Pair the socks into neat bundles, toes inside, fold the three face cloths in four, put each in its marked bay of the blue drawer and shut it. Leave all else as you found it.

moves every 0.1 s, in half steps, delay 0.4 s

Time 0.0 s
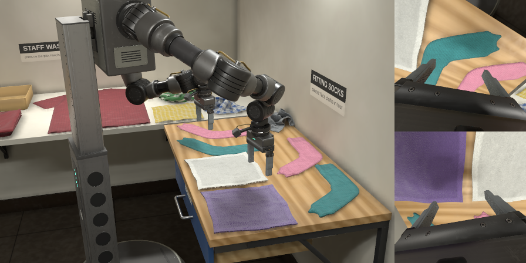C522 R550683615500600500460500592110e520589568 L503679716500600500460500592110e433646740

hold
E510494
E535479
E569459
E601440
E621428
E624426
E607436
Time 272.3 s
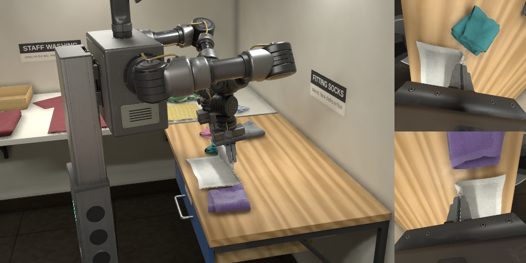C522 R524681625514599503403514479004e556581594 L511681679514599502597486520003e504583730

R459524491501500494500e458510576 L459524492501500494500e523512454
R463528493501500494500 L463530493e524510442
R469536493501500494500 L469536493503500495500e523526446
R475540492501500494500 L473542494503498495500e517544455
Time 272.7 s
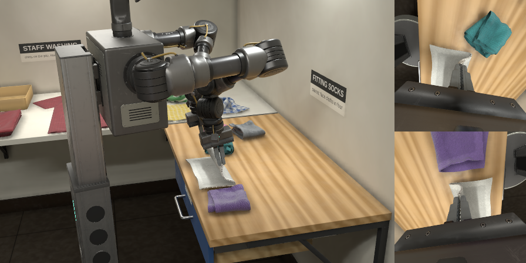C522 R515683623518598504404518479004e550582608 L502683677518598503596482520003e506587724

R481542495499500494500 L481542495501500494500
R482548496499500494500 L482548498501500494500
R492536498 L490534500
R496522499501500496500 L496522499
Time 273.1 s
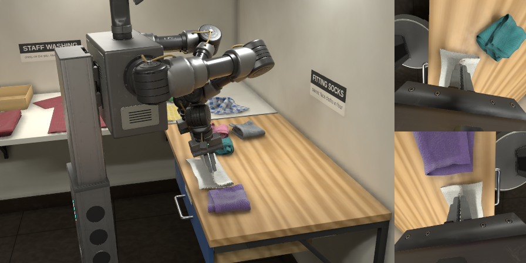C522 R508689621522598505405522480004e543590620 L494689675522597504595478520003e510592714

R499510498 L500510500
hold
R500500500 L500500502500500498500
L500500500
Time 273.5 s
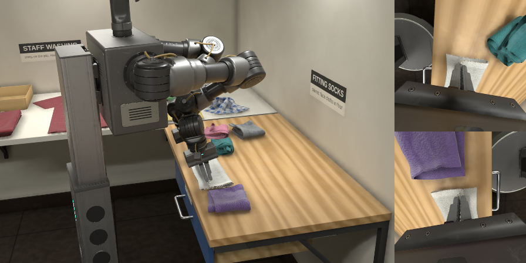C522 R505698621525597505405525480004e538599624 L491698675525597505595474520003e510601711

hold
hold
R497502497498500508513 L496502501500500508514
R491504496497500514524 L490504500497500514524
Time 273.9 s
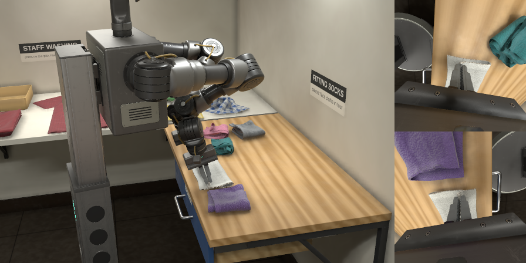C522 R504698621525597505406526480004e538599625 L491698675526597505594474520003e510602711

R488504497496500518500 L488502499496500518500
R488502499496500518530 L489500495496500518522
R488498497496500518500 L489498495496500518500
R486498497497500520512 L487498495495500519510
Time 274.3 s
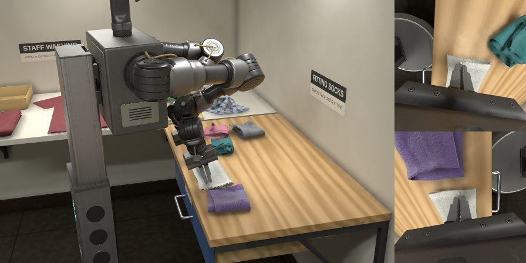C522 R504699620522597504405523480004e541599620 L491699675522597505595477520009e509602714

R486498497497500520500 L486498499495500519500
R488498497496500518500 L488498497496500518500
R492498500497500512500
L496498499499500504500
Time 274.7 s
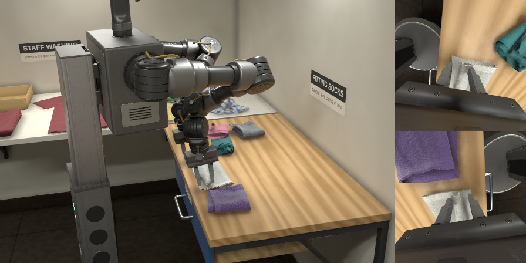C522 R502699620510599502403510479044e548599611 L488699674510599502597490521044e507601721

R498498500
hold
hold
hold
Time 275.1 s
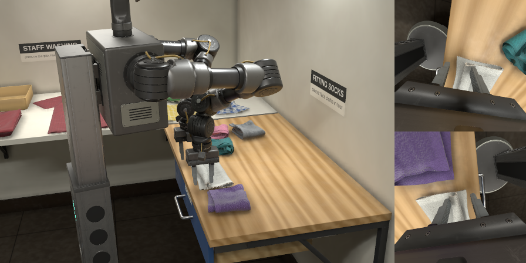C522 R500698620500600500402500479047e551599605 L487699674501600500598499521048e506600724

R496502499 L496500499
R492502498 L492500498
R484500496 L484502496
R479500495 L479502495
R475500494 L475500494
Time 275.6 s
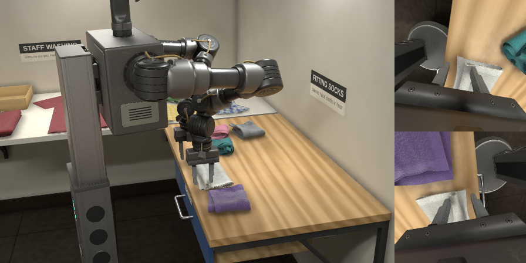C522 R500698620500600500402500479047e551599605 L487698674500600500598500521048e506600724

R475500494 L473498494
R475498494 L473498494
R473498494 L475498494
R477494495 L477494495
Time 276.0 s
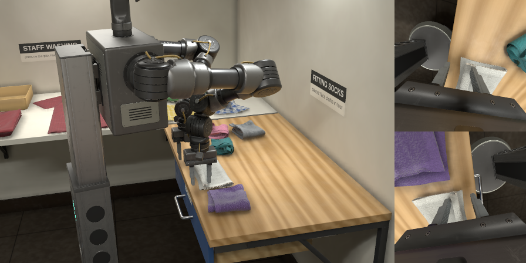C522 R496699619500600500402500479047e549601608 L483699673500600500598500521048e506601722

R481488495 L481490495
R486480497 L486482497
R490478498 L492478500
R496482499 L496480499
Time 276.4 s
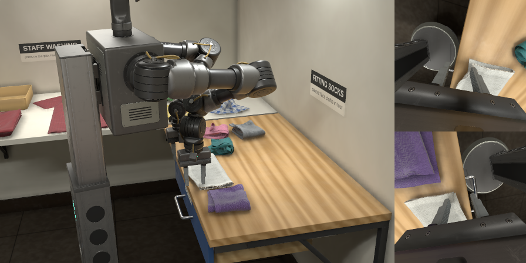C522 R491698618500600500402500479047e546602614 L478698672500600500598500521048e507603718

R498488500 L498488500
hold
L500498500
hold
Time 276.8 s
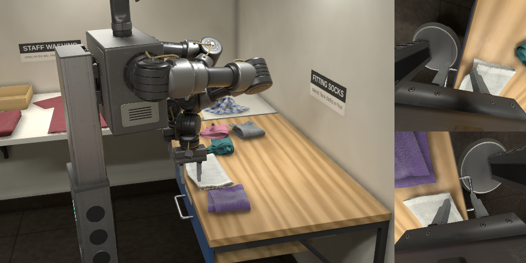C522 R488694617500600500402500479047e544599617 L475695671500600500598500521048e509600716

hold
hold
B500500505
B500500518
B500500537
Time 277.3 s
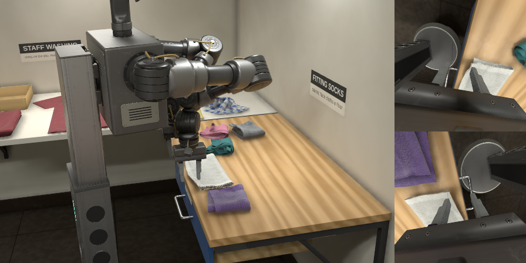C522 R488693617500600500402500479047e544598617 L475693671500600500598500521048e509599715

B500500554
R499498504 B500500562
R499498504 B500500561
L498500499 B500500554
B500500540
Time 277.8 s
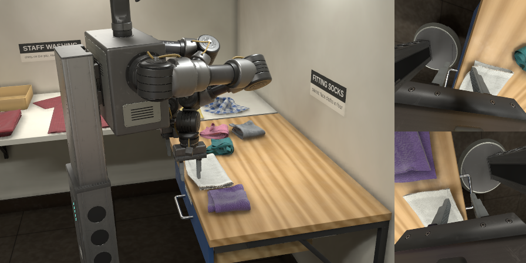C522 R488694621500600500404500472047e543598628 L472693674500600500596500528048e500599723

B500500521
hold
R502500496 L504500497
hold
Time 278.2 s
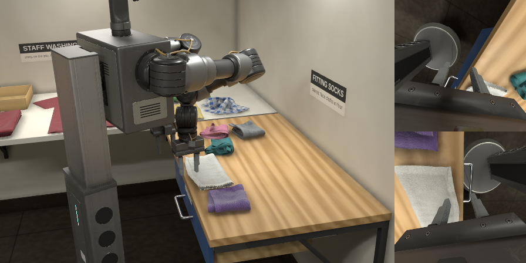C522 R486693632500600500410500456047e540598646 L461694681500600500590500543048e482599733

hold
hold
R503500499500494500500 L505496507
R508500498500488500500 L513492514
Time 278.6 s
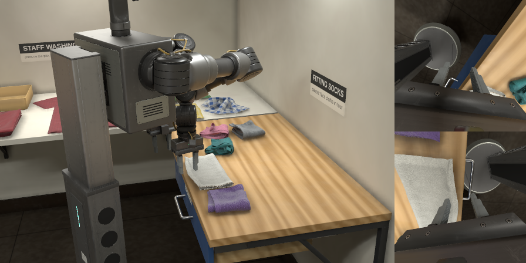C522 R486693633500600500411500454047e540598647 L460694682500600500589500545048e481599733

R515500492503478499500 L524482527
R521498491504468497500 L534476538
R525498491504462497500 L539474546
R525498491504462497497 L541474547
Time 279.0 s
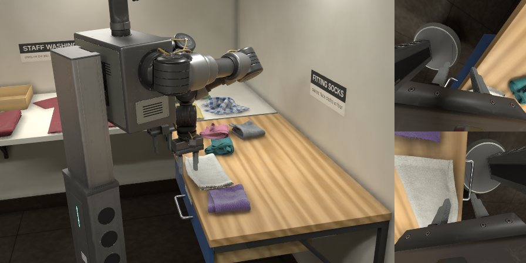C522 R487693633500600500412500452047e541598646 L460693682500600500589500545048e480598735

R526500489503462499500 L542476545
R525500486503462499500 L544476546498502499500
R526498489504460497500 L543478543492508498500
R525498491505460498500 L541480542486516497500
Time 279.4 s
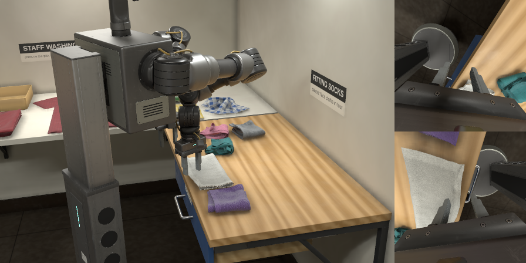C522 R491693631501600502425502434047e545599642 L467689690500600500589500545048e473590745

R524498490504462497500 L539482541484520496500e435482549
R524500488503462499500 L540482539484520496497e442480542
R524500488503462499500 L541482538484520496497
R526500489504462497497 L541480538484520496497
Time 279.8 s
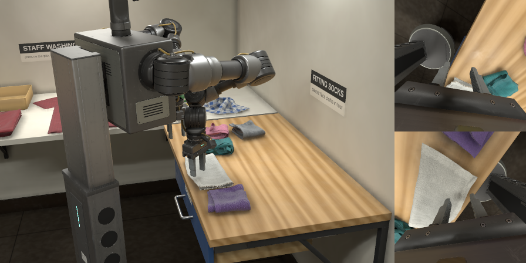C522 R496693629501600505446505416044e552600635 L476684699501600497591501542048e462585755

R526498489504462497500 L540482539482520495500
R525498491504462497500 L539482541483520493500
R524498490504462500500 L537486540485520494500
R524498488504460500500 L539486537484520496500
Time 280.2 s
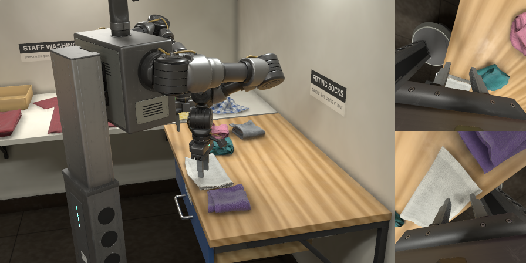C522 R501693626500600507470507405044e558601626 L484680707502599485596502528045e451582762

R527498487504460497500 L539486537484520496500
R524500490504462497500 L536486535484518496500
R517500493503472499500 L528490528488514496500
R509500496503482499500 L517494518492510498500
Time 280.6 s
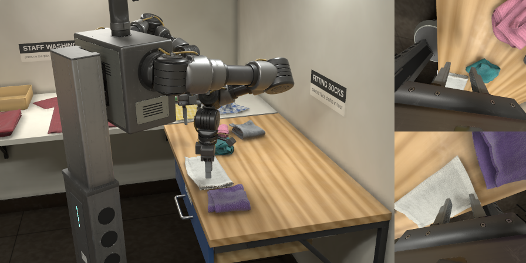C522 R506692625499599510497510401041e566602612 L492677716502596473599501514045e445581765

L508498506
R501500498
hold
L499500502
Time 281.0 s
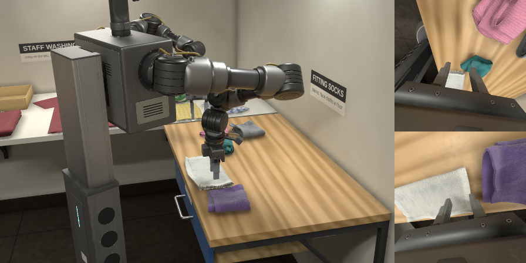C522 R511692623497599512520512403041e569603602 L499674722501593464600500502045e446581765

hold
R500502500
R501506498e500498500
R501512498e500506496
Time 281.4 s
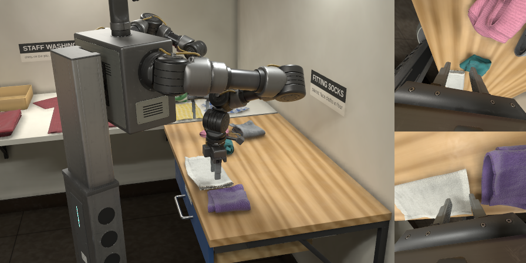C522 R511692622498599512522513403041e569603601 L499674723500593463600500501045e446581765

R501520498
R498528499
R499530497
R499530497
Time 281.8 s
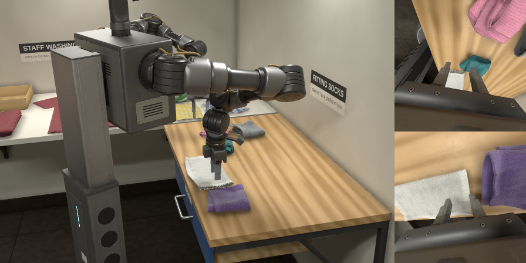C522 R511693622498599512522512403041e569603601 L500674723500593463600500501045e446581765

R499530497
R499526497
R501518498
R499510497500498500497
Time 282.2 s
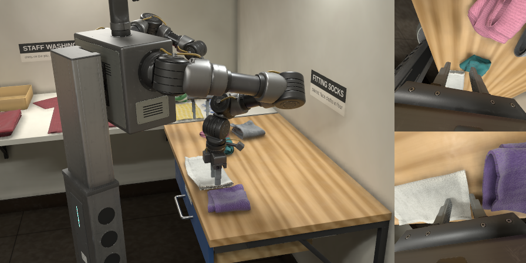C522 R511699622498599512522512403041e569610598 L500674723500593463600500501045e446581765

hold
hold
hold
R500506500
